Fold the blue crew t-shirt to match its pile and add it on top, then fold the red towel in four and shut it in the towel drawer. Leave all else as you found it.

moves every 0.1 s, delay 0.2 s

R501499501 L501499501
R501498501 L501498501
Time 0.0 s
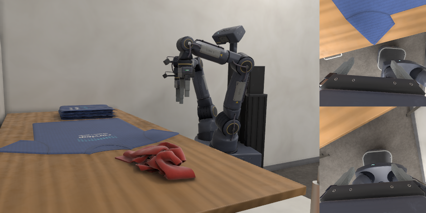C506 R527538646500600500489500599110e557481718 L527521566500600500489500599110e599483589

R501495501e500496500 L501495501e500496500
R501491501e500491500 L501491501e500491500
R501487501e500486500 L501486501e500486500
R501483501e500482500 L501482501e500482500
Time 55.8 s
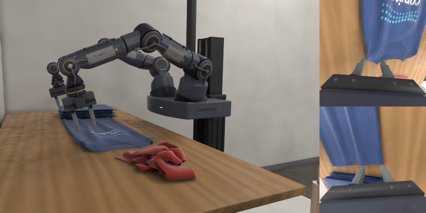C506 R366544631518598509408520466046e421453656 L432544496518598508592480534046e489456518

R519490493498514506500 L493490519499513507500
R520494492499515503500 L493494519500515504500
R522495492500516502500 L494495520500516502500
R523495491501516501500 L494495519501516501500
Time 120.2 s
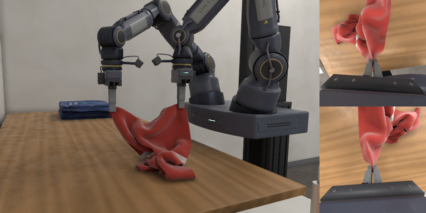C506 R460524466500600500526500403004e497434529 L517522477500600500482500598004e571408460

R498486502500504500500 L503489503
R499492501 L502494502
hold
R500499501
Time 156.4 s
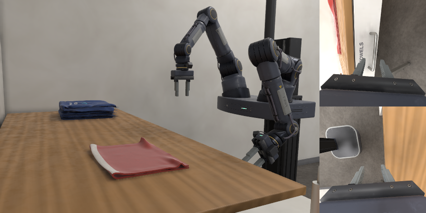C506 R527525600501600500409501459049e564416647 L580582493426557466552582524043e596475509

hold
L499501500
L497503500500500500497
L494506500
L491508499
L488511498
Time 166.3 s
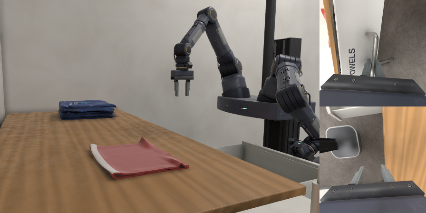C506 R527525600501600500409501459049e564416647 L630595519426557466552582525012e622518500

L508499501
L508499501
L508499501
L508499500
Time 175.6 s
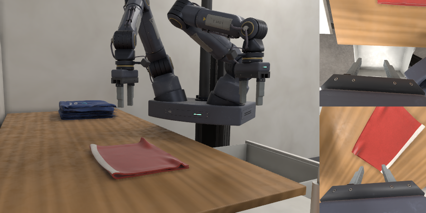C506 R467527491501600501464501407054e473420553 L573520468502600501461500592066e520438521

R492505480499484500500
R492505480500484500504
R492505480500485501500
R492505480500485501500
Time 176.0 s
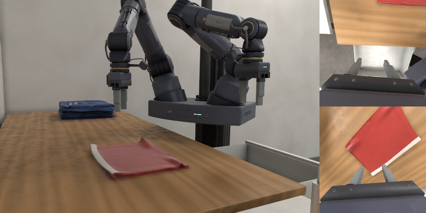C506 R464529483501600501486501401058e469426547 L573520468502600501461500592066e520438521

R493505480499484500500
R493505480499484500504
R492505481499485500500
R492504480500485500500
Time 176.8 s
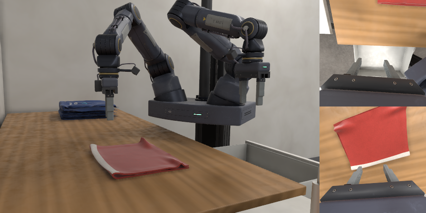C506 R457533466500600501530501405065e464440536 L573520468502600501461500592066e520438521

R496502490499491501500
R497501493500494501500
R500500497500497500500
R500499499
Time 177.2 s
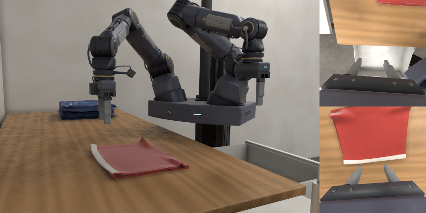C506 R455535461500600501542501409065e464445533 L573520468502600501461500592066e520438521

hold
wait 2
L500500501
L499503501500501501500
L497507500500502502500e504497496
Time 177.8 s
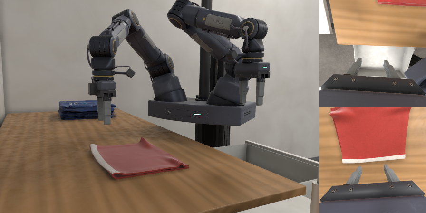C506 R455535460500600500543500410065e464446532 L573520468502600501461500592066e520438521

L496511499500503503500e507494494
L494514498500504504500e509493492
L491517498500505505500e511491491
L487519499500506506500e513490490
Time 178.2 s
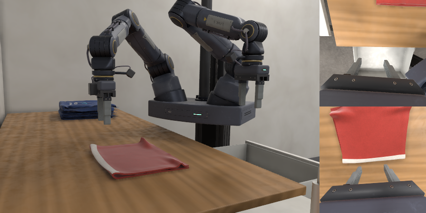C506 R455535460500600500543500410065e464446532 L571523468499600501464499593066e522436519

L484521499500506507500e515488489
L481522500499507507500e517487488
L476523500498508509500e521486487
L471522501498508510500e523485487
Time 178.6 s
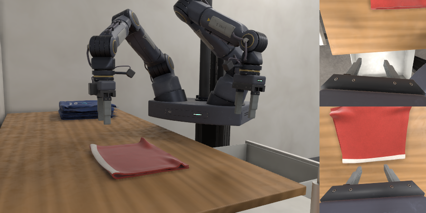C506 R455535460500600500543500410065e464446532 L566532467490600502472496596066e528431515

L468519502497507510500e525485487
L463516503496508511500e528484488
L460512504495508511500e530484488
L457507503494507511500e531485490
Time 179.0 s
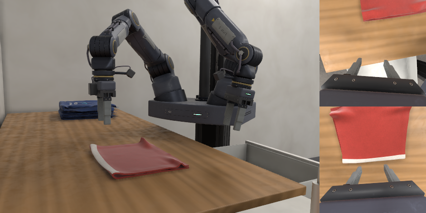C506 R455535460500600500543500410065e464446532 L554541467477597500483496599066e539425510

L455501498492502510500e530486492
L451497489490493509500e526489494
L451493478490482507500e518493496
L455491474492471506500e510496498
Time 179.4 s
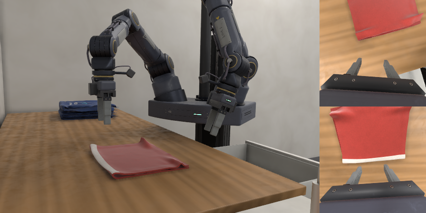C506 R455535460500600500543500410065e464446532 L535544466463593493489504599066e551420507

R500500501 L462491478495465504500e506498498
L470492488499464503500e503499498
L475493497501468500500e502500498
L481495505503476496500e501502497
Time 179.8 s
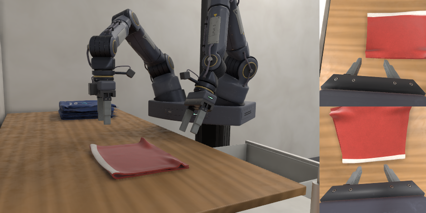C506 R455535460500600500543500410065e464446532 L518541457465588469451511586066e554418506

L485495509503486492500e501503495
L487495515505496488500e501503493
L489495520507504487500e501504492
L489495524509508488500e502504492
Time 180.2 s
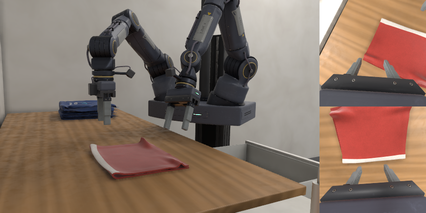C506 R455535460500600500543500410065e464446532 L510539458482591464428513569066e555419505

L491495525510510489500e502504492
L491493525511511491500e501504492
L491492526512511493500e501503493
L492492526512510495500e501503494
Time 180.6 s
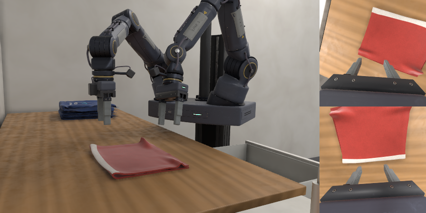C506 R455535460500600500543500410065e464446532 L505537468494597477439515578066e555420502

L493493523511509496500e500503495
L494493520509508498500e500503496
L495494516507507499500e500503496
L497495511505505499500e500502497
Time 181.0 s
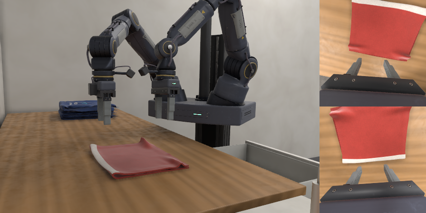C506 R455535460500600500543500410065e464446532 L502534477499600494452505587066e556421501

L499497506
L500499503501501500500
hold
hold
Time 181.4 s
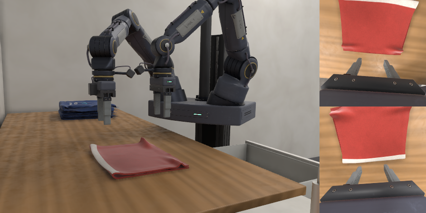C506 R455535460500600500543500410065e464446532 L501532481500600500457500590066e556421500

hold
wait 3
R501503501 L501504501
R501507501 L501509501
R500513501 L501514500
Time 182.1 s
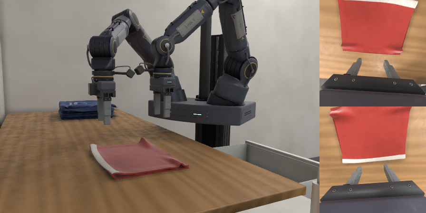C506 R455535460500600500543500410065e464446532 L501533481500600500457500590066e556421500

R500517500 L500518500
R500522500 L500524500
R501526500 L500529500
R501528500 L500531500
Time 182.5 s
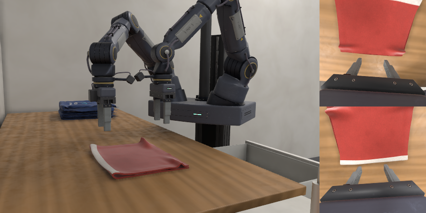C506 R455542460500600500543500410065e463449530 L501540481500600500457500590066e552424498

R501528499499500500503 L500531500500500500503
R500528500 L500531500
R500528500 L499530500
R500524500 L499527500
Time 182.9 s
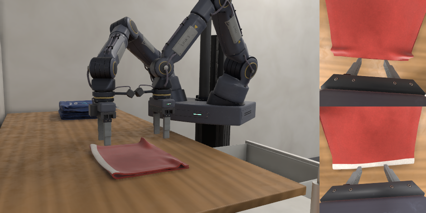C506 R455554460500600500543500410065e462456527 L500553481500600500457500590066e545431494

R501519500500500500503 L500522500
R501514500 L501516500
R501510500 L500511500
R501506501 L500506501
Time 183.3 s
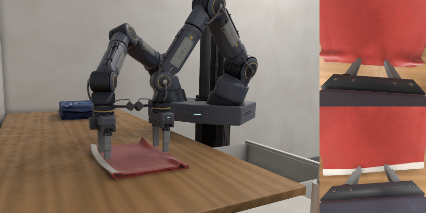C506 R455563459500600500543500410068e462462525 L500563480500600500457500590069e540438492

hold
R500499501500500501497 L501499501500500500497
R500499501500500501496 L501499501500499500508
R501499501499500500508
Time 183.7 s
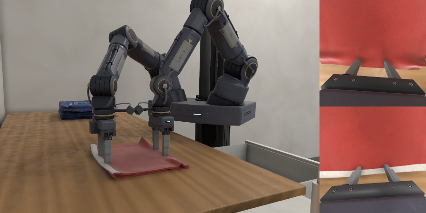C506 R455565459500600500543500410068e462463525 L500565480500600500457500590069e539439492

R501499501
R500499501500500500503
hold
hold
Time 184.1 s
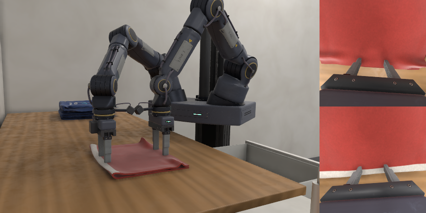C506 R455565459500600500543500410067e462462525 L500565480500600500456500590067e539439492

hold
L500500501
R501501500 L500501501
R501503500 L501502501
R501504501 L501503500
R500504501 L501503501
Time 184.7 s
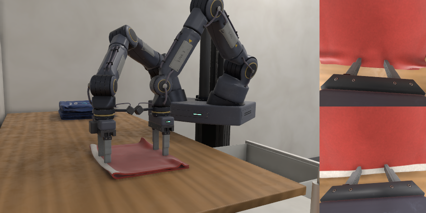C506 R455565459500600500543500410067e462463525 L500565480500600500456500590067e539439492

L501503501
R501503501500500500490 L501502501500500500490
R501503501500500500490 L501502501500500500490
R501503501500500500490 L501502501500500500490
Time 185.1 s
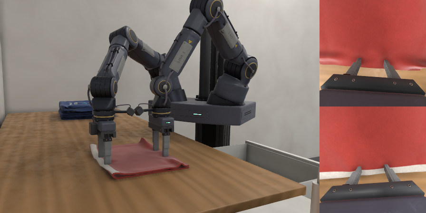C506 R455566459500600500543500410067e462464525 L500566480500600500456500590067e538439492

hold
R500503502500500500503 L501502501500500500497
L501502501500500500503
R500503501500500500492 L501502500500500500490
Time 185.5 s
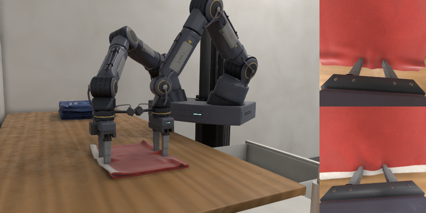C506 R455566459500600500543500410058e462464524 L500566480500600500456500590059e538439492

L501502500500500500490
R501503502500500500490 L501502501500500500490
R501503502500500500490
R500503502500500500490
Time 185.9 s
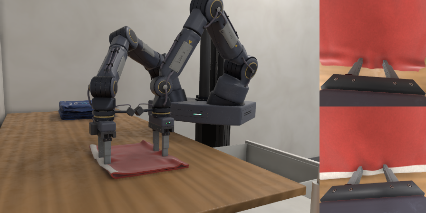C506 R455566459500600499543500410059e462464525 L500566480500600500456500590060e538439492

L501502500500500500503
R500503501500500500490 L501502500500500500492
R501503501500500500490 L501502501500500500490
R501503502500500500505 L501502501500500500490
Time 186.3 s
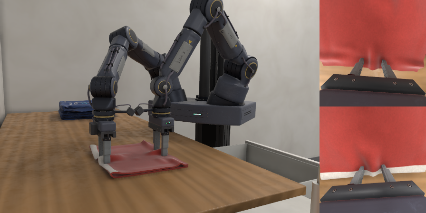C506 R455566459500600499543500410042e462464525 L500566480500600500456500590053e538439492

R501503502500500500504 L501502501500500500490
hold
hold
hold
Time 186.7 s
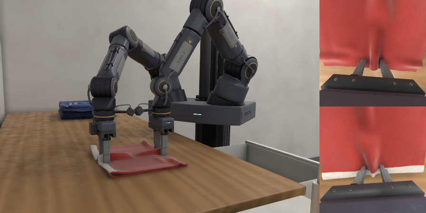C506 R455566459500600499543499410042e462463525 L500566480500600500457500590043e538439492

hold
R501504502501500500490 L501502500500500499492
R501504502501500500490
hold
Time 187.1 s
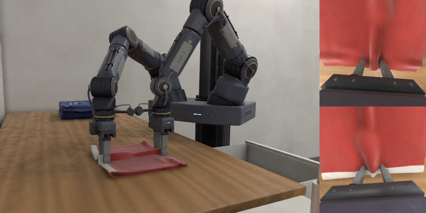C506 R455566459500600499543500410035e462464524 L500566480500600500457500590035e538439492

R501503502 L501503501
R501503502500500500492 L501502501500500500492
hold
hold
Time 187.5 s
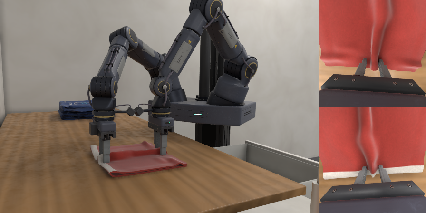C506 R455566459500600500543500410028e462464524 L500566480500600500457500590028e538440492

hold
R500504502500500500490 L501503501500500500490
R500504502500500500490 L501502501500500500490
R500503502500499500504 L501502501500500500503
hold
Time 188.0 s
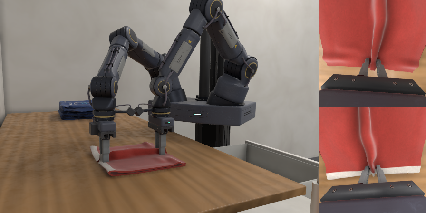C506 R455566459500600499543500410019e462464525 L500566480500600500457500590020e538439492

R501504502500500500494 L501503501500500500493
R501504502501500500490 L501502501500500500490
R501503502501500500490 L501502501500500500490
R501504502500500500490 L501502501500500500490
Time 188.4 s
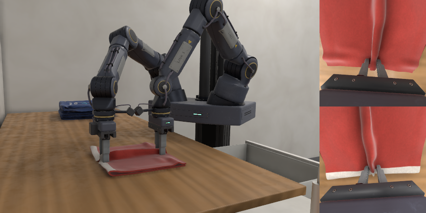C506 R455566459500600499543499410023e462464525 L500566480500600500457500590023e538439492

R500503502500500500492
R500503502 L501502501500500500492
R500504502501500500493
R500504502500500500493
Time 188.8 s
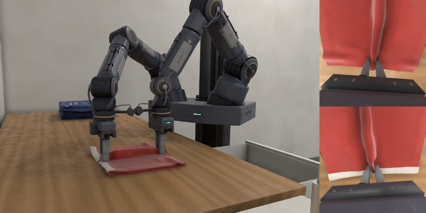C506 R455566459500600499543500410014e462464525 L500566480500600499457500590015e538439492

hold
hold
R501503502500500500495 L502503501501500500494
R501503502500500500495 L502503501501500500494
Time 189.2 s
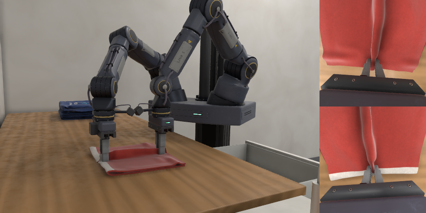C506 R455566459500600499543499410009e462464525 L500566480500600499457500590013e538439492

hold
L501502501
hold
hold
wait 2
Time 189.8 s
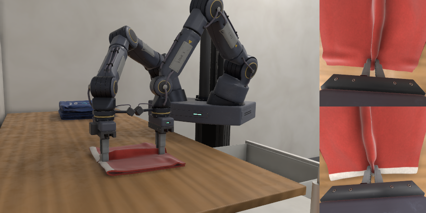C506 R455566459500600499543499410008e462463525 L500566480500600500457500590012e539439492

R500500501 L502498501
R500495501 L502494501
R500488501501500500500 L501488500
R501481501 L501482501
R501474501 L501475501
R501471501500499500500 L501471501
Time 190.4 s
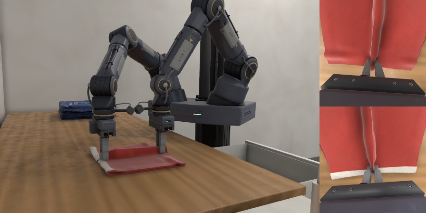C506 R455563459500600500543500410008e462461525 L500562480500600500457500590011e541436492

R500469501 L500469501
R500469501501500499500 L501470501500501499500
R500469501501501499500 L501469501500502499500
R500469502500503500500 L501470500500503500500
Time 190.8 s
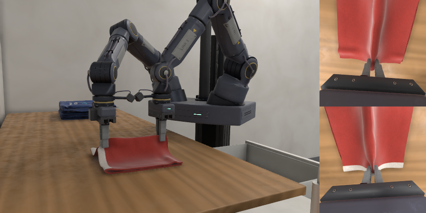C506 R455551459500600500544500410008e463454528 L500551480500600500457500590011e547429495

R500469503500504501500 L502469500500504500500
R500469505500504500500 L504470499500504500500
R500470506500504500500 L504470498500504500500
R500471507500505500500 L504471497500505500500
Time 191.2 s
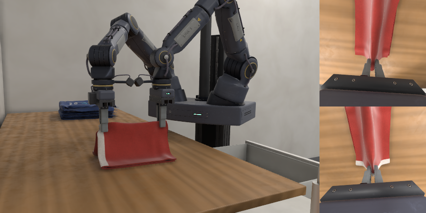C506 R455539460500600501540500408008e463447532 L501538480500600500461500592011e554423498

R500474509500508500500 L504474497500508500500
R500478511500511500500 L504478496500510500500
R500482514500513500500 L504482495500513500500
R501484516500514500500 L505485493500514500500
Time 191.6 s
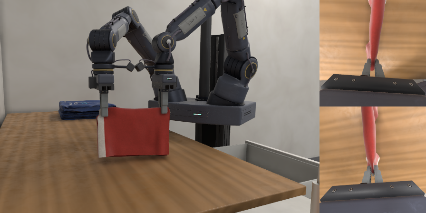C506 R455528463500600500532500405008e464440536 L502527479500600500469500595011e561419500

R501487518500515500500 L505487493500515500500
R502488520500516500500 L506488492500515500500
R502490521501515500500 L506490492500514500500
R503492520501515500500 L505492491500514500500
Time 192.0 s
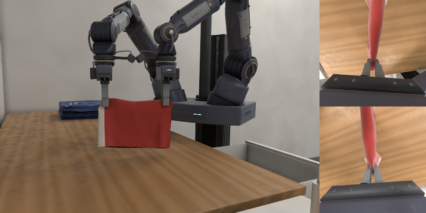C506 R455522469500600500513500401008e464433542 L504521476500600500489500599011e565418499

R503494518500515500500 L504495492500515500500
R504496517500515500500 L504496493500515500500
R504497517500515500500 L503497492499514500500
R505497516500515500500 L501497492499514500500
